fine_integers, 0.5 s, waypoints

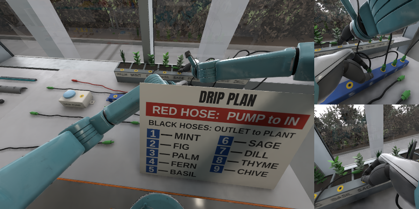R 717 -125 102, 49 59 -64, 77 -64 0, 0, tips 15 41 124, 17 53 125, 6 44 68. L 557 -165 55, -17 -68 -72, -97 25 -1, 1, tips 16 -36 124, 16 -58 125, 7 -45 63. Base. Head 0 50. Camera 196 0 439, 64 0 -76, 0 -100 0
71715,-12518,10207,-23183,-10834,-10859,0,1472,4129,12368,1704,5275,12545,642,4364,6766,55655,-16543,5497,14995,-19547,6238,103,1625,-3579,12380,1561,-5839,12508,673,-4524,6290,0,0,0,-1,8713

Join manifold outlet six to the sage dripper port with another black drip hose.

71737,-12529,10209,-23174,-10834,-10860,0,1539,4476,12252,1703,5075,12445,640,4364,6754,55523,-16462,4432,15017,-19561,6165,16,1821,-6072,11378,2064,-3451,11413,668,-4503,6371,0,7,1,2,8708
